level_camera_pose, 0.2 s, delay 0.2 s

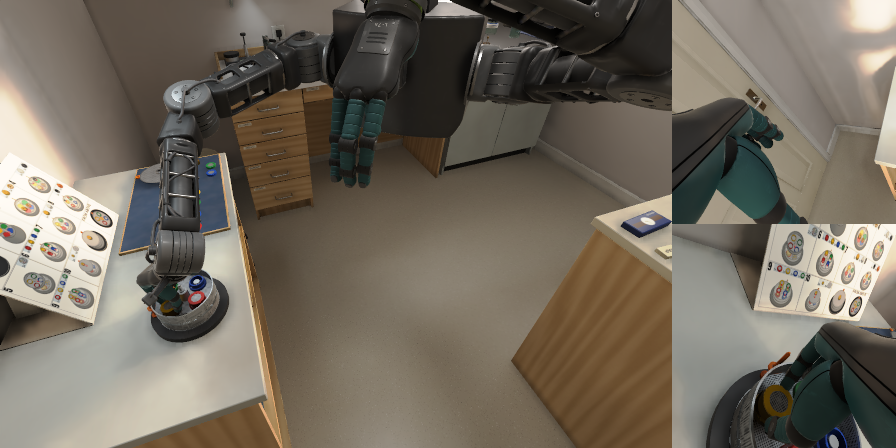R -388 604 431, -1 100 0, -90 -1 43, 19, tips 15 24 124, 15 70 125, 7 45 63, -10 43 56. L 21 208 371, 0 100 0, 40 0 92, 96, tips 15 12 123, 21 -106 124, 4 -106 125, -13 -107 122. Base. Camera 1537, -3 67 75, 100 4 0
R403651358499600500410499543019t500500500i500500500m500500500r500500500 L505552343500600500540500592096t500500500i500500500m500500500r500500500 B500500500

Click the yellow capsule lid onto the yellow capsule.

R403646359499600500410499543028t500492500i500506500m500498507r500498507
